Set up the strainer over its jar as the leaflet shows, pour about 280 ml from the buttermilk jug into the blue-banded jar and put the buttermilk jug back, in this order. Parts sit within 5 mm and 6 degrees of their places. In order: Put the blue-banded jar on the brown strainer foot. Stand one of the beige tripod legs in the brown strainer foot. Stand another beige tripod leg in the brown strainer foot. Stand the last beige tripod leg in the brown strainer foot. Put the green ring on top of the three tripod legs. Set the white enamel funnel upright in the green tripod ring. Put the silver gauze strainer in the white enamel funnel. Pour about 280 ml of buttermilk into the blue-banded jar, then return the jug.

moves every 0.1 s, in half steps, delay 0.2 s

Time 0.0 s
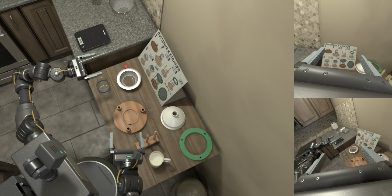C567 R485751315489529595598518506110e538759219 L444790421593507537536508407110e331820415

hold
R500494500 L500494500
R500480500e500482500 L500480500e500480500
R500464500e500464500 L500462500e500462500
R499450499e500450500 L499448499e501450501
R499446499e499448501 L499444499e503446503
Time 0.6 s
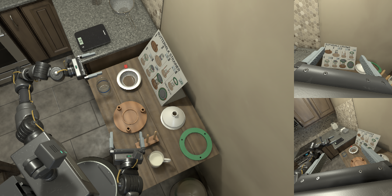C567 R486747316488529595598518506110e538755219 L444786422593507537536508407110e331816415

R499448499e499450501 L500448497e501448501
R500458500e501456499 L500458500e499456499
R501474501e503470497 L500476500e496476496
Le499492496
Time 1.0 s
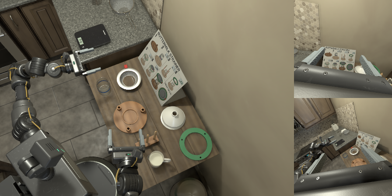C567 R485737315488529595598518506110e538745219 L443776421593507537536508407110e331806415

hold
hold
hold
hold
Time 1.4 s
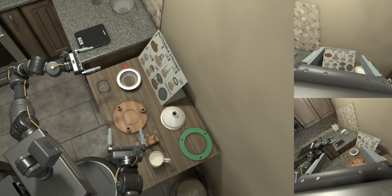C567 R486736316489529595598518506110e538744219 L443775421593507537536508407110e331805415

B502500500
R499500499 B511500500
B526500500
B538500500
B541500500
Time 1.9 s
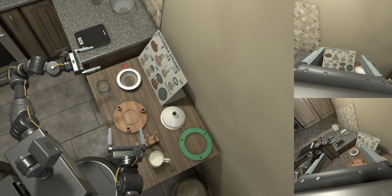C567 R486736316489529595598518506110e541744222 L444774422593507537536508407110e334805418

R511504509 B533500500
B518500500
hold
hold
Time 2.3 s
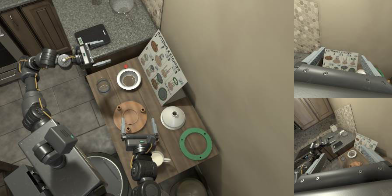C567 R501737329488530595598519506110e551744230 L458776435593508537536507407110e345805427

hold
hold
hold
hold
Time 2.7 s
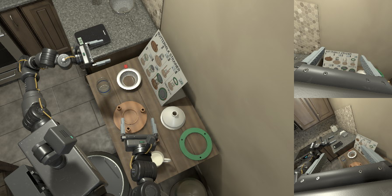C567 R497735326489529595598518506110e551744230 L455774432593507537536508407110e344805426

hold
hold
L493524504496498507500
L495558515491498517500
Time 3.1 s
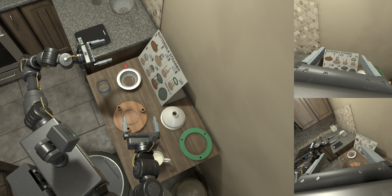C567 R499736327489529595598518506110e551744230 L457775433593507537536508407110e344805426

L488594522485496525500
L478614521484494532500
L469626514481492535500
L463624505479492536500
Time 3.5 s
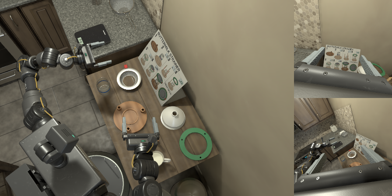C567 R499736327489529595598518506110e551744230 L455788436590521538537506407110e340804425

L458628496478494538500
L454624489481494538500
L450624479481494538500
L445616472481494538500e500490503
